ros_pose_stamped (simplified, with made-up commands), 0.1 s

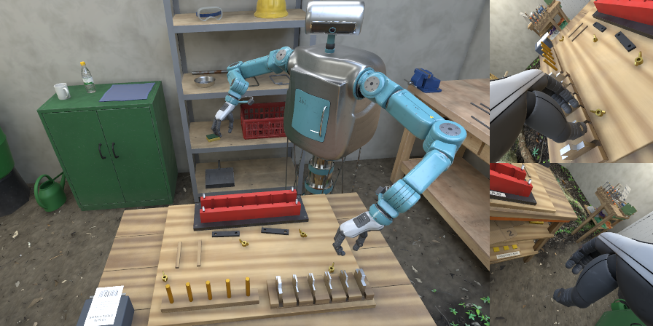R 403 -257 1025, 0 1 -100, 100 0 0, 40, tips 15 19 124, 21 74 126, 4 74 125. L 468 510 982, 0 0 -100, -89 46 0, 28, tips 15 -25 124, 21 -69 125, 4 -69 125. Base. Camera 1068 847 1716, -48 -68 -56, -81 59 -3
right_pose: {position: {x: 0.4030, y: -0.2573, z: 1.0251}, orientation: {x: -0.706, y: -0.708, z: -0.002, w: 0.002}}
right_gripper: {position: 0.0399}
right_thumb: {thumb_x: 0.0152, thumb_y: 0.0192, thumb_z: 0.1244}
right_index: {index_x: 0.0206, index_y: 0.0743, index_z: 0.1255}
right_middle: {middle_x: 0.0036, middle_y: 0.0740, middle_z: 0.1251}
left_pose: {position: {x: 0.4675, y: 0.5097, z: 0.9817}, orientation: {x: -0.522, y: 0.853, z: -0.002, w: 0.001}}
left_gripper: {position: 0.0285}
left_thumb: {thumb_x: 0.0147, thumb_y: -0.0253, thumb_z: 0.1241}
left_index: {index_x: 0.0212, index_y: -0.0688, index_z: 0.1255}
left_middle: {middle_x: 0.0042, middle_y: -0.0687, middle_z: 0.1255}
base: {forward: 0.0000, left: 0.0000, turn_left: 0.000}

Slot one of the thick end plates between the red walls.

right_pose: {position: {x: 0.4031, y: -0.2574, z: 1.0250}, orientation: {x: -0.706, y: -0.708, z: -0.002, w: 0.002}}
right_gripper: {position: 0.0402}
right_thumb: {thumb_x: 0.0154, thumb_y: 0.0190, thumb_z: 0.1244}
right_index: {index_x: 0.0205, index_y: 0.0735, index_z: 0.1255}
right_middle: {middle_x: 0.0036, middle_y: 0.0735, middle_z: 0.1250}
left_pose: {position: {x: 0.4738, y: 0.5578, z: 0.9737}, orientation: {x: -0.499, y: 0.866, z: 0.003, w: 0.001}}
left_gripper: {position: 0.0287}
left_thumb: {thumb_x: 0.0149, thumb_y: -0.0249, thumb_z: 0.1242}
left_index: {index_x: 0.0212, index_y: -0.0690, index_z: 0.1255}
base: {forward: 0.0001, left: -0.0002, turn_left: 0.000}
